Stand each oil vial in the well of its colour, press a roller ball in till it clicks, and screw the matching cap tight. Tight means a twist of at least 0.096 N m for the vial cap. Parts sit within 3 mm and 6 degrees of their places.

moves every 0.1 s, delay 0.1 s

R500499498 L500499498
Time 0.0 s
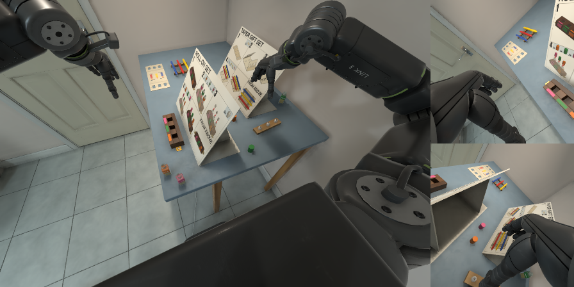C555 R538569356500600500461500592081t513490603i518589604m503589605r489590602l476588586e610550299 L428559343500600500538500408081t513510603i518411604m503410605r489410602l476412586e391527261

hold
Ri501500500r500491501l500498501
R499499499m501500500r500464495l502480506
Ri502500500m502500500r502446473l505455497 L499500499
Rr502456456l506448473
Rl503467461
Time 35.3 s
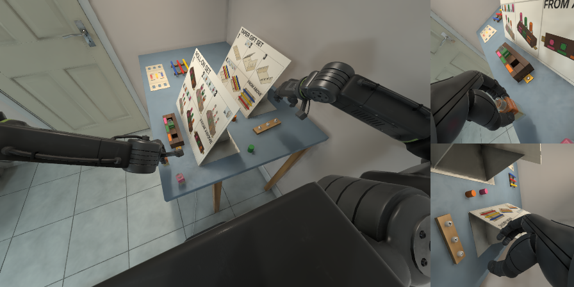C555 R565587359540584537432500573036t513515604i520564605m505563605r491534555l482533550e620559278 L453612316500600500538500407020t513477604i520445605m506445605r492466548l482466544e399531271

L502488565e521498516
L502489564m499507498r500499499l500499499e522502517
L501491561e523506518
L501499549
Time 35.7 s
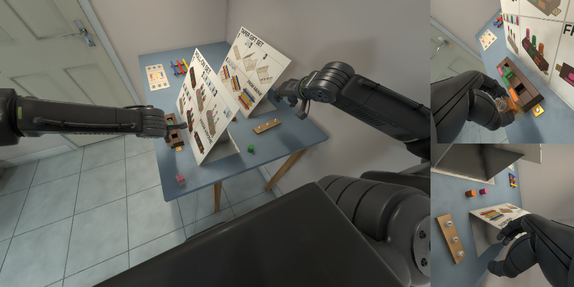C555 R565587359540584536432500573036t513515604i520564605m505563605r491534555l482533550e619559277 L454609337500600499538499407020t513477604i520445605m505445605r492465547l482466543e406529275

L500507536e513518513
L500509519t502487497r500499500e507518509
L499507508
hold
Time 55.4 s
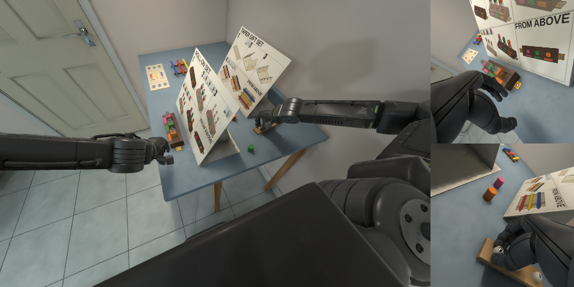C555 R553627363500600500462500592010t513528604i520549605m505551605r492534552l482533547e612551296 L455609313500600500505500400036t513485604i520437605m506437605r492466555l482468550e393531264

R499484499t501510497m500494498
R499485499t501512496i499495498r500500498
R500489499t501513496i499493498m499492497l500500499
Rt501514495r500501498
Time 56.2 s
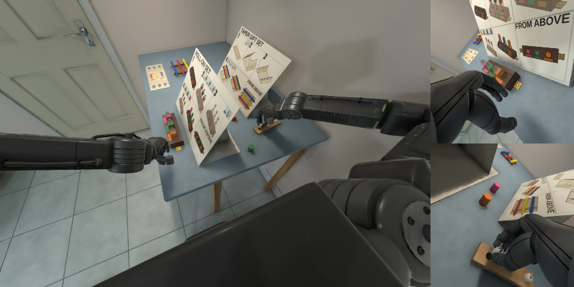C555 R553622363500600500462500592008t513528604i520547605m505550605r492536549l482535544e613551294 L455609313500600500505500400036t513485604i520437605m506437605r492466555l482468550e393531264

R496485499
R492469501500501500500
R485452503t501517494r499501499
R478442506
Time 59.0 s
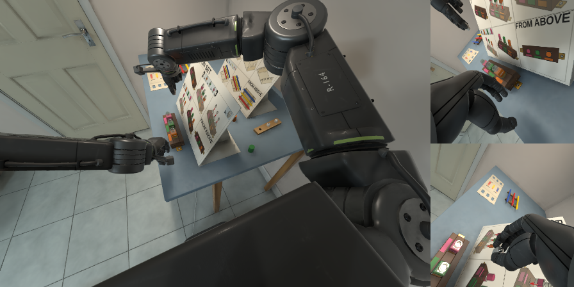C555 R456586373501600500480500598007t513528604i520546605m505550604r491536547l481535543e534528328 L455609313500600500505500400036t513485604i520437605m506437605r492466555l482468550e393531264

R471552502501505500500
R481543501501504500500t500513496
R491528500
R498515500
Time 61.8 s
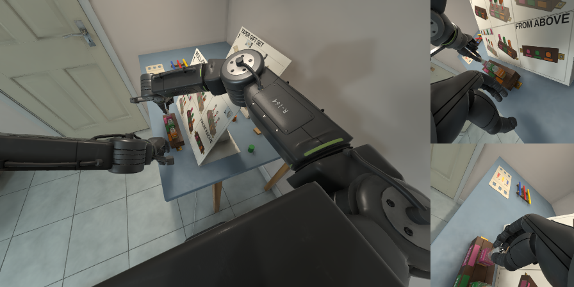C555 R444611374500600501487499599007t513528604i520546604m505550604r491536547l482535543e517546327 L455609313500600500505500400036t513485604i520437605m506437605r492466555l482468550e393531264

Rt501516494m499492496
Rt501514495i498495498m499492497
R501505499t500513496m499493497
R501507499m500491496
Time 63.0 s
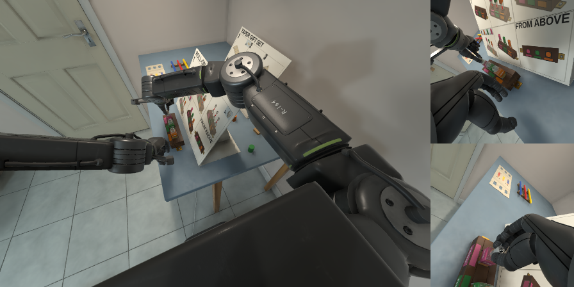C555 R443612375499600501487499599007t513528604i520546605m505550604r491536547l482535543e516547327 L455609313500600500505500400036t513485604i520437605m506437605r492466555l482468550e393531265

R501503498t500508498i499497499m500496499
R501501498t500499500i500499500m500499500
R501500499i500501500m500501500
R501500499t500499500i500502500m500502500
R502496499t500499500i500503500m500503500
R503490498t500498500i500503500m500503500
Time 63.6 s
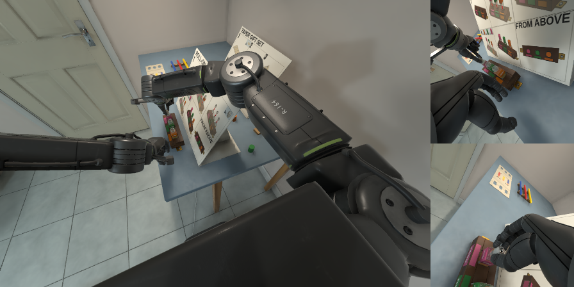C555 R444612374500600500487499599010t513526604i520547605m505551604r491536547l482535543e517547326 L455609313500600500505500400036t513485604i520437605m506437605r492466555l482468550e393531264

R503487499t500495500i500509500m500505501r500499503l500500501
Rt500497500i500507500l501498503
Rm500502501r500498506l500498505
Rr500500503l500499502
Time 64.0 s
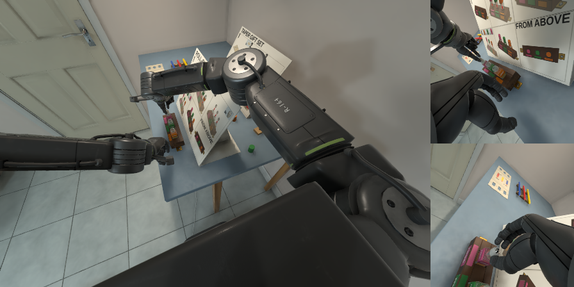C555 R444609374500600501487499599020t513523604i520555605m505556604r491535549l482534544e518545327 L455609313500600500505500400036t513485604i520437605m506437605r492466555l482468550e393531264

Rr500500503l500500501
Rr500500502l500500501
Rt500503500i500498500m500498500r500499503l501500503
R501499498t500505500i500496500m500496500
R501499498499501500500
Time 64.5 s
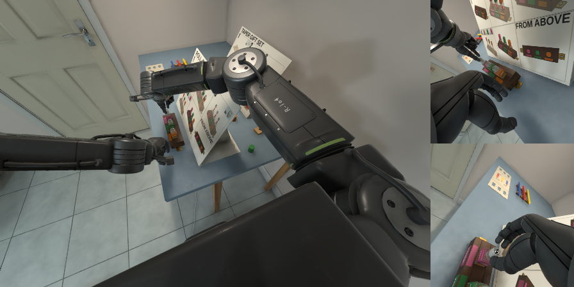C555 R444609374500600500487500599020t513523604i520556605m505556605r492534554l482533548e518545327 L455609313500600500505500400036t513485604i520437605m506437605r492466555l482468550e393531264

R501500499t500504500i500496500m500496500
R501501499500500500500t500504500i500496500m500496500
R501503499i500496500m500496500
R501503499t500508498i499496499m500496499
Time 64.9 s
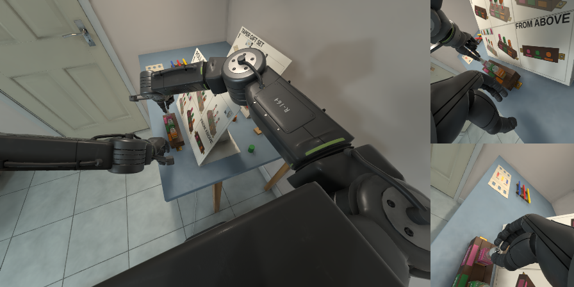C555 R444609374500600500487500599010t513528604i520551605m505551605r492534555l482533550e518545327 L455609313500600500505500400036t513485604i520437605m506437605r492466555l482468550e393531264

R501505499t502519493i498492497m500492496r500500498l500500498
R501506499t501512495i499496498m500495497
R501508499t500511496i499496499m499493497r500500497
R501510499t500508497m499492497l500500498
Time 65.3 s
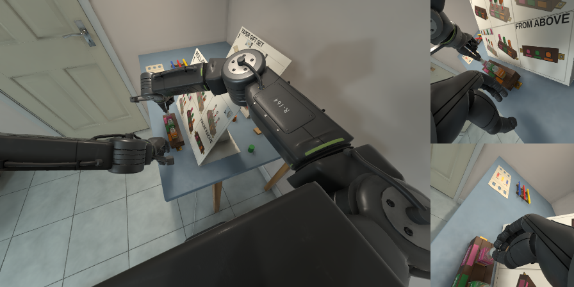C555 R444610374500600500487500599004t514532604i520547604m506551605r492534554l482533548e517546327 L455609313500600500505500400036t513485604i520437605m506437605r492466555l482468550e393531264

Rt500503500i500498500m500494499r500500498
Rt500503499r500501498l500501499
Rt501505499m500496499r500501499
hold
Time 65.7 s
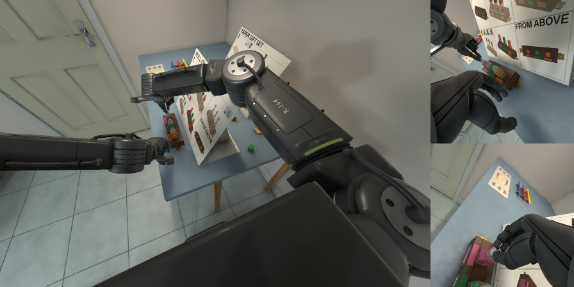C555 R444610375499600501487499599005t513531604i520547605m505550605r492534551l482534546e517546327 L455609313500600500505500400036t513485604i520437605m506437605r492466555l482468550e393531265

Rr500500501
hold
R501506499499500499500t500503499i500499499m500498499
R501501499t500499500i500499500m500499500r500500499e496498499
R501494499i500501500m500501500
R501488499t500498500i500502500m500502500
R501482499t500498500
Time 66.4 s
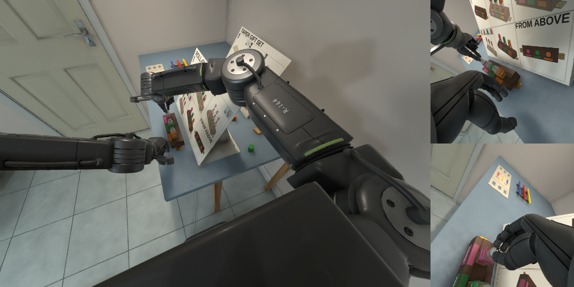C555 R444610374500600500487500599006t513530604i520548605m505550605r492535551l482534547e517545327 L455609313500600500505500400036t513485604i520437605m506437605r492466555l482468550e393531264

R501479499t500498500i500503500r500500501l500500501
R501481498t500498500r500500502l500499502
R501486498t500498501i500502501
R501491499t500498501i500502501r500500502l501499502
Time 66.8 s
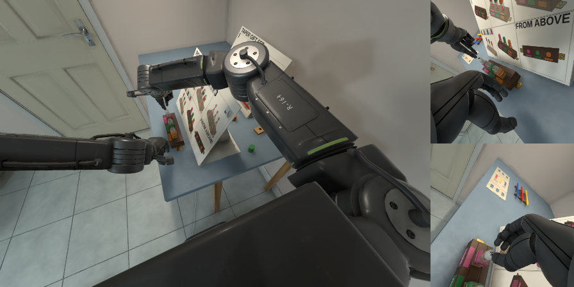C555 R444604374500600500487500599011t513528604i520551604m505552605r492534552l482534547e518542327 L455608313500600500505500400036t513485604i520437605m506437605r492466555l482468550e393531264

Rr500500502
hold
R501499499l500500501
Rr500499501
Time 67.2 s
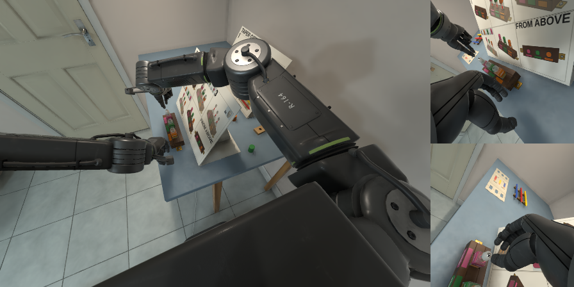C555 R444602374500600500487500599014t512526605i520552605m505552605r492534554l482533549e518541326 L455608313500600500505500400036t513485604i520437605m506437605r492466555l482468550e393531264

hold
R502497499t500498500i500502500m500502500 L499499499
R507486498t500492500i500508500m500508500 L493496496
R515472496t500491500i500509500m500509500 L485494493
R527458494e529471505 L473498487
R537450492500501500500e539464504 L462503483
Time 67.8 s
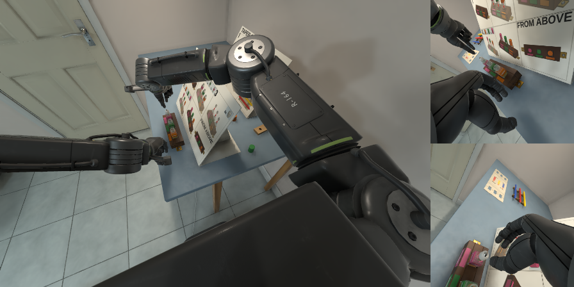C555 R446599373500600500487500599026t512520605i520559605m505559605r492533555l482533550e521539327 L454608312500600500505500400036t513485604i520437605m506437605r492466555l482468550e392531262

R545447491e544455499 L456505480e467514452
R550447490e548456496 L455504481e468517447
R554449490500501499500e550456491 L461502483e473520450
R557451491e551460488 L469501486e480518458
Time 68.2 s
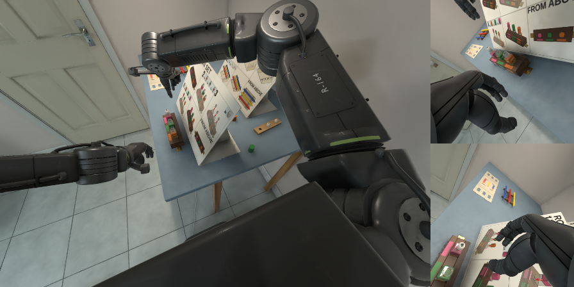C555 R458582371500600501488499599032t512517605i520562605m505562605r492533555l482533550e535525328 L440609307500600500505500400036t513485604i520437605m506437605r492466555l482468550e382534247

R559453492499501499500e553467486 L481501491
R561456494499501499500e553470483
R564460495e554475480
R567466497499500499500e557483479
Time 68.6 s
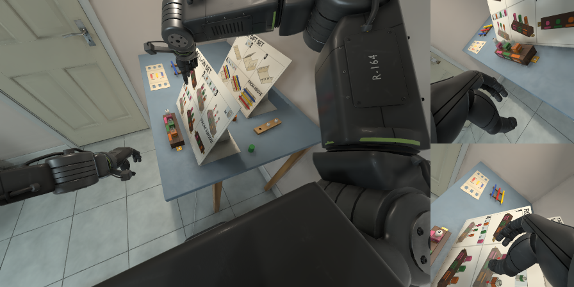C555 R477567369500600501489499599032t512517605i520562605m505562605r492533555l482533550e552513324 L432609303500600500505500400036t513485604i520437605m506437605r492466555l482468550e377538237

R569475499498499499500e559495481
R571484500e561507482
R572498501498499499500e560517483
R572511502498499499500e559525483
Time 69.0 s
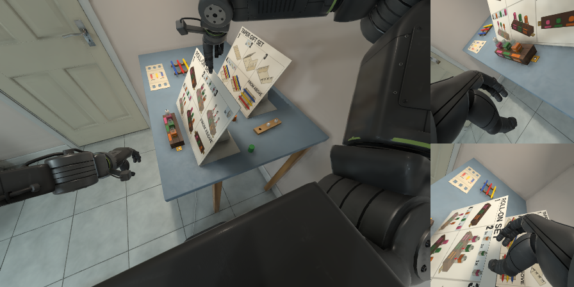C555 R498558369501600501488499599032t512517605i520562605m505562605r492533555l482533550e572510317 L432609303500600500505500400036t513485604i520437605m506437605r492466555l482468550e377538237

R569523502e556534484
R566532501499499499500 L500499499
R562540500
R558545499
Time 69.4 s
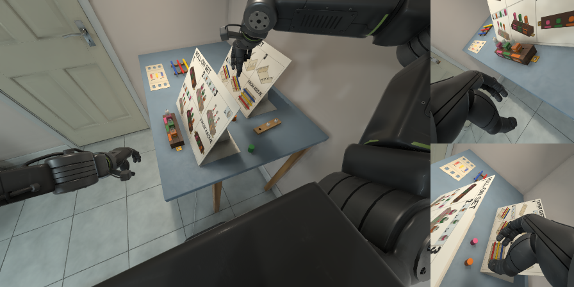C555 R520563370501600499487501599032t512517605i520562605m505562605r492533555l482533550e591519311 L432609303500600500505500400036t513485604i520437605m506437605r492466555l482468550e376538237

R554549499500499500500
R551552498e535551477
R550554498e531550475
R549555498500501500500
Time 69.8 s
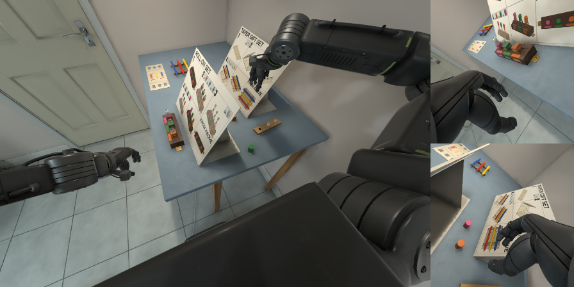C555 R539579370501600499486501599032t512517605i520562605m505562605r492533555l482533550e605535304 L432609303500600500505500400036t513485604i520437605m506437605r492466555l482468550e376538236

R546557498
R543559497
R538560497501501500500
R533559497
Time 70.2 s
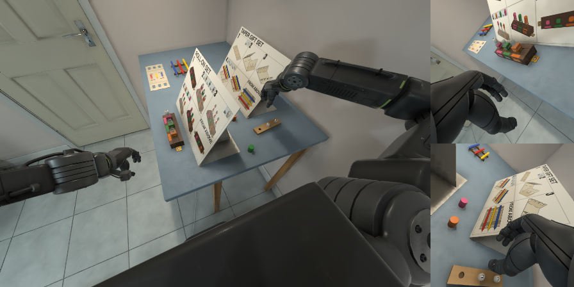C555 R554598370501600499486501599032t512517605i520562605m505562605r492533555l482533550e612548295 L432609303500600500505500400036t513485604i520437605m506437605r492466555l482468550e376538237

R524552497501500501500
R516543497
R508527498
R503513498
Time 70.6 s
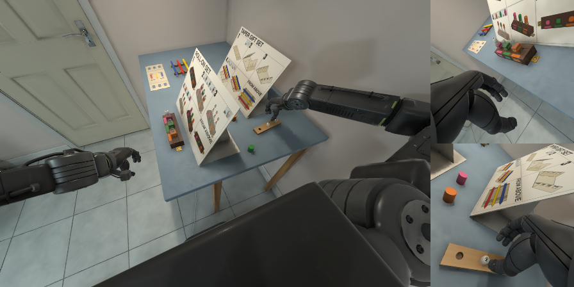C555 R563616369500600500487500599032t512517605i520562605m505562605r492533555l482533550e615551292 L432609304500600500505500400036t513485604i520437605m506437605r492466555l482468550e376538237

hold
hold
hold
hold
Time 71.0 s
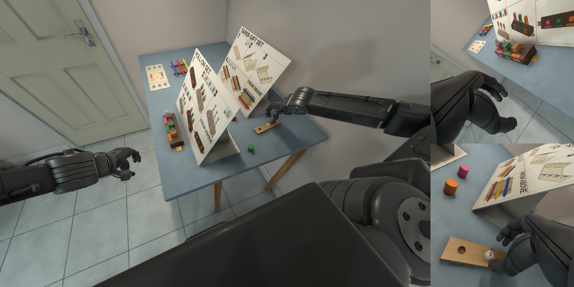C555 R564619369500600500487500599032t512517605i520562605m505562605r492533555l482533550e615552292 L432609303500600500505500400036t513485604i520437605m506437605r492466555l482468550e376538237

hold
R499499499
R498499499
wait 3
R500508499t500503500i500497500m500498500
R500516499t501505500m500499500
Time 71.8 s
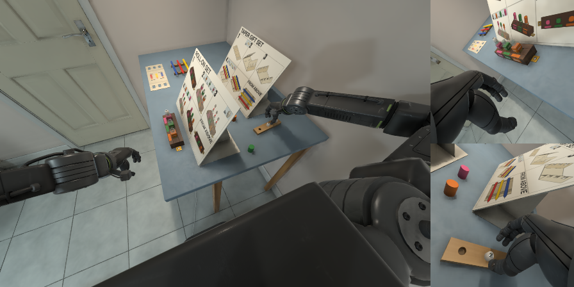C555 R563619369500600500486500599032t512517605i520562605m505562605r492533555l482533550e614552292 L432609303500600500505500400036t513485604i520437605m506437605r492466555l482468550e376538237

R500523499t501513498i499494499m500495499r500501499l500500499
R500522499t500502500i500499500m501500500r500501500l501500500
R500516499t500498500m500499500l501500500
Rr500500501l500500501
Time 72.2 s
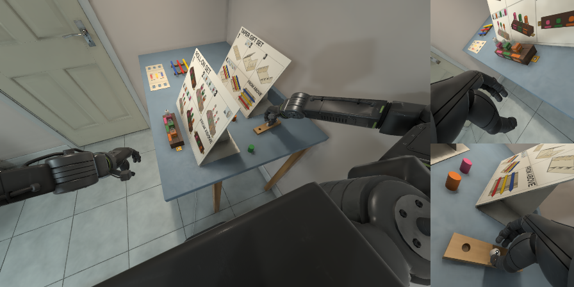C555 R563625369500600500487500599019t513526604i520557605m505559605r492534555l482533550e613551294 L432609303500600500505500400036t513485604i520437605m506437605r492466555l482468550e376538237

hold
Rt500498500
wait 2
Rt500503501i500495500m500495501
R500500499500501499500m500490501
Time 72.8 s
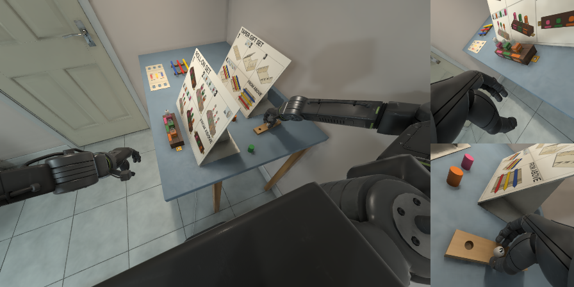C555 R563628369500600500487500599025t513521604i520559605m505559605r492534556l482533550e613552295 L432609304500600500505500400036t513485604i520437605m506437605r492466555l482468550e376538237

Rt500504500i500494500m500495500
R500501499500500500500t500507500i500494500m500494500
Rt500503499i500499500m500498499
R501501500t501510497i499497498m500495498r500500499l500500499
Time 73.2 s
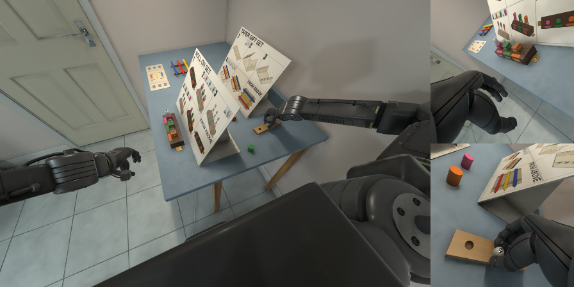C555 R563627370500600500487500599016t513523605i520552606m505552606r492534556l482533550e613551296 L432609304500600500505500400036t513485604i520437605m506437605r492466555l482468550e376538237

Rt501516494i499494497m500492496r500500497l501500498
Rt502519493i498492497m500491496
R500497499t501517494m500491496l501500498
R500495499i499495499r500500498l501500498
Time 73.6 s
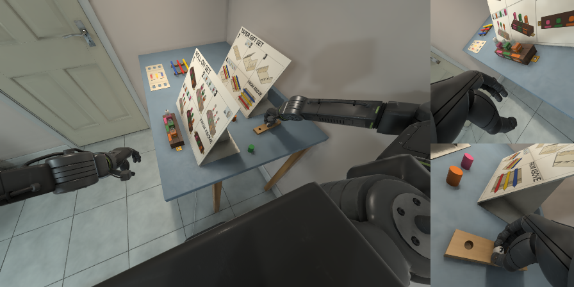C555 R564628370500600500487500599008t514528604i520548604m505550605r492534553l482533549e613551295 L432609304500600500505500400036t513485604i520437605m506437605r492466555l482468550e376538237

R500492499m499490496r500500498
R500490499t500515494r500500498l500500498
R500486499
R500484499m500490495r500500498l500500498
